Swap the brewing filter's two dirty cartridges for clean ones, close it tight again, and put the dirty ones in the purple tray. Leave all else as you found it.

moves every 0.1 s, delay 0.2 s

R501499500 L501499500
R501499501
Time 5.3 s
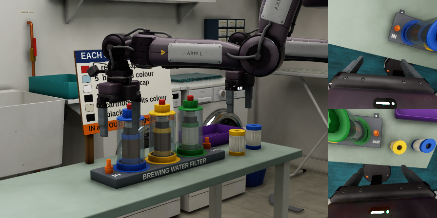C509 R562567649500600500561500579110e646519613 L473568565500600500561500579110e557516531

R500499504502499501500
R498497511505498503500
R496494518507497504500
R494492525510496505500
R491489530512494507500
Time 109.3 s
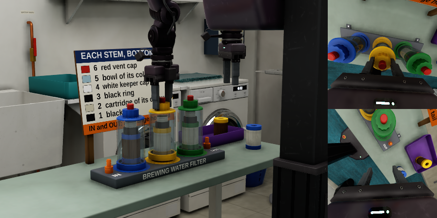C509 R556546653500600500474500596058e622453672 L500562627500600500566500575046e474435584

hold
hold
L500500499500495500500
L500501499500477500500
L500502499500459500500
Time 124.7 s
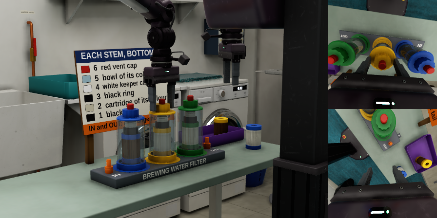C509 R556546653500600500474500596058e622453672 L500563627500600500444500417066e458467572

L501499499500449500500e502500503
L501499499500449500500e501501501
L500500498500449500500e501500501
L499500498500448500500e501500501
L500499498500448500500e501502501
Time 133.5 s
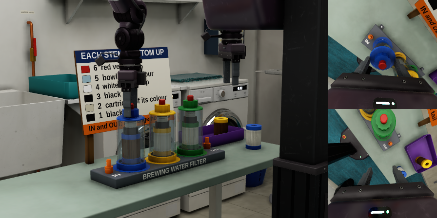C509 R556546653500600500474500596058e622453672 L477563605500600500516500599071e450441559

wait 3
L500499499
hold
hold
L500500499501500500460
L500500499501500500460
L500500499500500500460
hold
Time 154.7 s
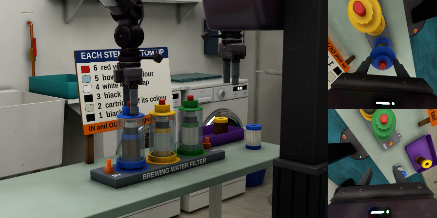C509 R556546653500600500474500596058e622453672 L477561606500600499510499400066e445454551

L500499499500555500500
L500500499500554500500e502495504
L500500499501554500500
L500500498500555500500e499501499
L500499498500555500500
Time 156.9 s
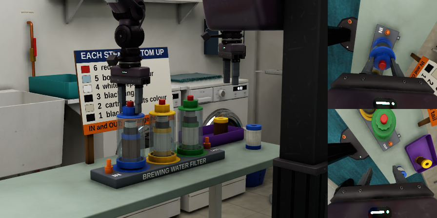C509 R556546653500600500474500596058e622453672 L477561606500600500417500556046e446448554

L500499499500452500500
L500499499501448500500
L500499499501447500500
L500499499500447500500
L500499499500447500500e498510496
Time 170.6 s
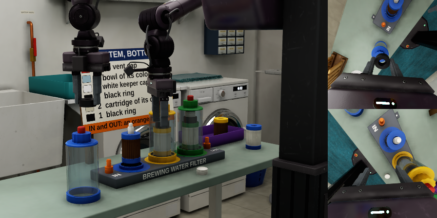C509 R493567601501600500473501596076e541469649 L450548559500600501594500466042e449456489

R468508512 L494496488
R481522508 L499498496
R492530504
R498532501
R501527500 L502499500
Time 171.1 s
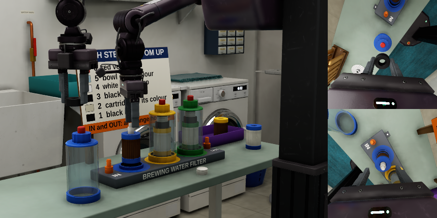C509 R477574606501600499473501596076e535472639 L446546552500600500594500466042e453457482

R502518499
R502509500
R502503500
hold
hold
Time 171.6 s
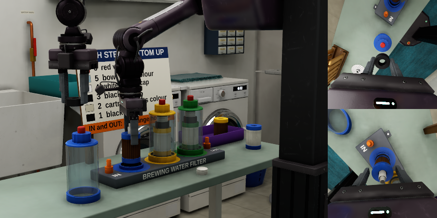C509 R477583605501600500473501596076e534478636 L446546552500600500594500466042e453457482

R502499500500500501460
R501499500500500501460
R501499500500500500460
R502499500500500500460
R502499500500500500460
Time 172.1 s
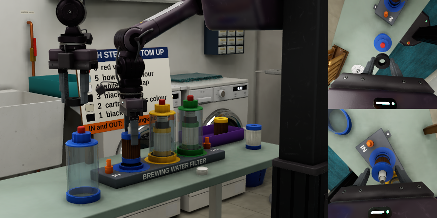C509 R477583606500600500473500596059e535478636 L446546552500600500594500466042e453457482

R502499500500500500490
R502499500500500500490
R502495500500500500490
R502489500
R502479500
R502467500 L503498499500500500500
R502456499
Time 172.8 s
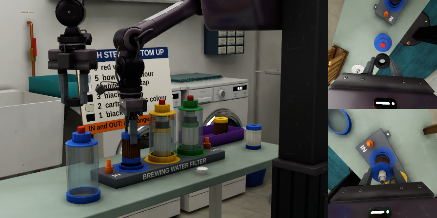C509 R477582606500600499473501596054e535477638 L446546552500600500594500466042e453457482

R502439500
R501433500e498458508
R501436500e497449503
R504440504e501444502
R510446511e507452505
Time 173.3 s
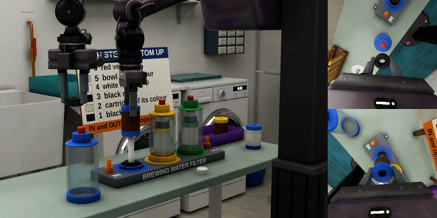C509 R477557606500600499473501596054e536458644 L446546552500600500594500466042e453457482

R516460523e516461512
R522472535e524471520
R527484543e529485526
R530494546e531494527
R530502545e530499524
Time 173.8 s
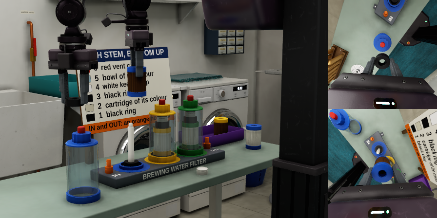C509 R484533617500600500473500596054e548438654 L446546552500600500594500466042e453457482

R529507544e529501521
R529510543e528503518
R529512543e528505516
R529513544
R528513544
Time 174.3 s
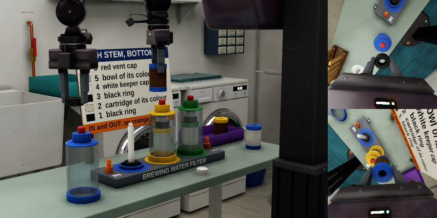C509 R500536642500600500473500596054e566439667 L446546552500600500594500466042e453457482

R529513544
R529513544
R528513544
R528513543e518508505
R528514543e516508504
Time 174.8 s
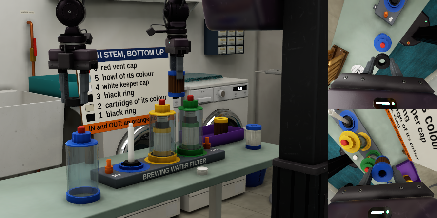C509 R515544667500600499473501596054e583443673 L446546552500600500594500466042e453457482

R528516543e515514504
R528519542
R527522541
R525526538e508521503
R524531535
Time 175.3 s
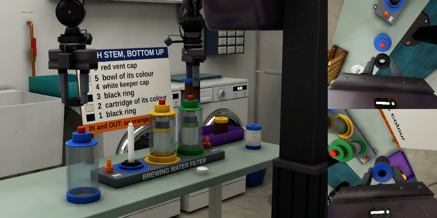C509 R529554691500600499473501596054e593449676 L446546552500600500594500466042e453457482

R520535529
R514536521
R508531512e491525499
R504522504e493521499
R502512500
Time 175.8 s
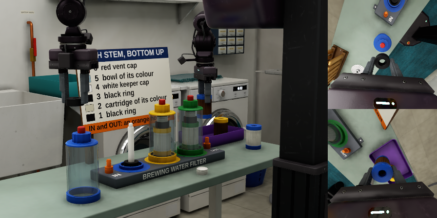C509 R540573708500600499473501596054e593462676 L447546552500600500594500466042e453457482

hold
R501500499
hold
hold
R501503499
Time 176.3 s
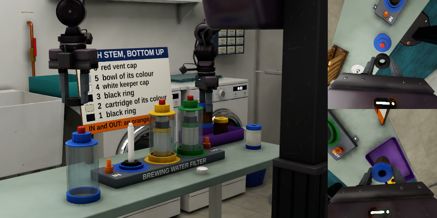C509 R540578708500600500473500596054e592464676 L447546552500600500594500466042e453457482

R501510499
R501518499
R501524499
R501524499
R500519499
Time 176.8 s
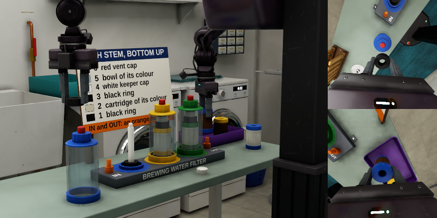C509 R540585708500600499473501596054e589469675 L446546552500600500594500466042e453457482

R501513499
R501509500
R502505499
hold
R501499499
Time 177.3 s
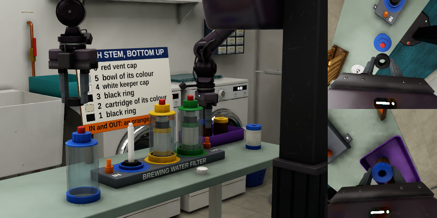C509 R540593708500600500473500596054e586475673 L446546552500600500594500466042e453457482

hold
R501491499
hold
hold
hold
hold
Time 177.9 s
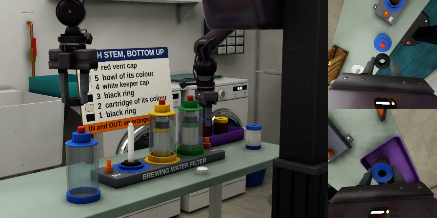C509 R540591708500600500473500596054e587473674 L446546552500600500594500466042e453457482

R501507499500500500522
hold
hold
hold
hold
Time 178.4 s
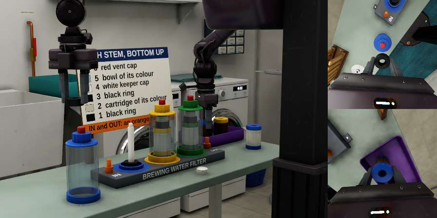C509 R540593708500600500473500596065e586475673 L446546552500600500594500466042e453457482

hold
hold
R501495500
R501489500
R503481499
R505474498
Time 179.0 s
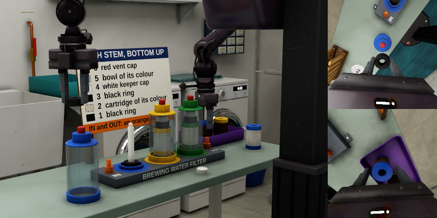C509 R540592708500600500473500596076e587473674 L446546552500600500594500466042e453457482

R516476494
R529484489
R541493485
R548499484e540490498
R551503482e540493495
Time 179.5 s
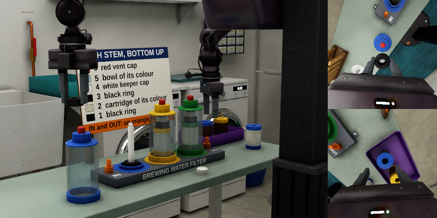C509 R549581705500600500473500596076e603465675 L446546552500600500594500466042e453457482

R549503481e545501490
R547503482
R542502485
R532501488
R521501492
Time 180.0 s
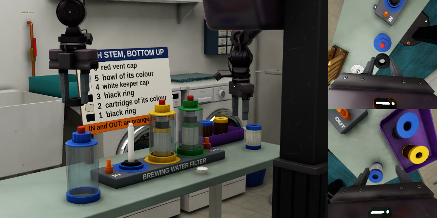C509 R575583696500600500473500596076e627463670 L447546552500600500594500466042e453457482

R511501496
R504500498
hold
hold
hold
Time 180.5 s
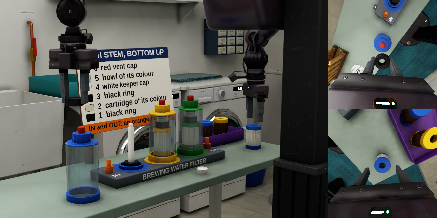C509 R583583693500600500473500596076e632463667 L447546552500600500594500466042e453457482

hold
hold
R500499498
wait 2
R500507500
R499515500
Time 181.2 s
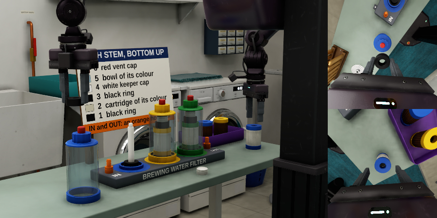C509 R583583693500600500473500596076e632463667 L447546552500600500594500466042e453457482

R500520500
R500521500
R500518499
R500512499
R501505499
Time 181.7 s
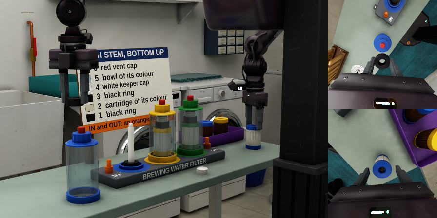C509 R583593693500600500473500596076e626467670 L447546552500600500594500466042e453457482

hold
hold
hold
R500499499500500500460
R500499499500500500460
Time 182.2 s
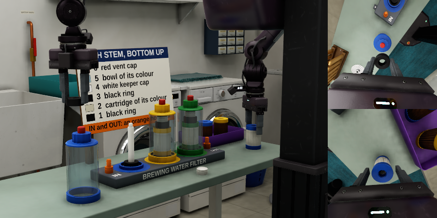C509 R583595693500600500473500596076e626468670 L447546552500600500594500466042e453457482

R500499499500500500460
R501499499500500500460
R501500500500500500460
R501500500500500500490
R500498499501500500490
R500490499501500500490
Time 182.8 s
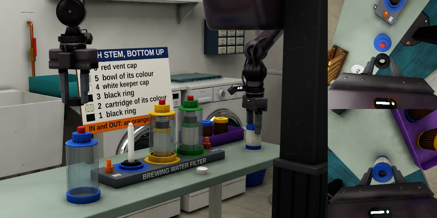C509 R583595693500600499473501596055e626468670 L447546552500600500594500466042e453457482

R500480498500500500500
R498467494
R494458489
R489456480
R484458472
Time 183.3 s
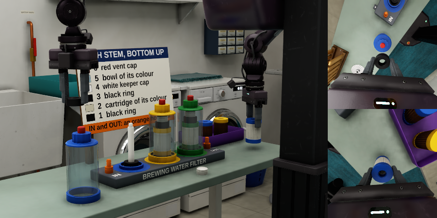C509 R582584691500600500473500596055e633463667 L447546552500600500594500466042e453457482

R479462466
R476467463
R475472460
R475476458
R474479457
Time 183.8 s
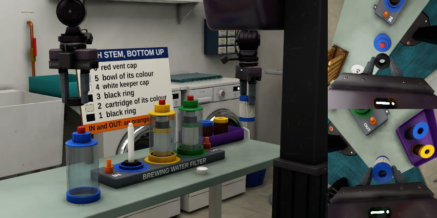C509 R571563674500600500474500596055e636460666 L447546552500600500594500466042e453457482

R473481456
R473483456e464496516
R472484456e456495516
R469484457e447489515 Le499500503
R467484459e438481511 Le499500501
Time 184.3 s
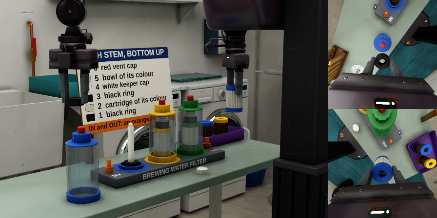C509 R556552650500600500473500596055e618458673 L447546552500600500594500466042e453457482

R463484464e435477505
R460484467e435475498
R457484471e438478491
R456485474e443477485
R454486477e448481481
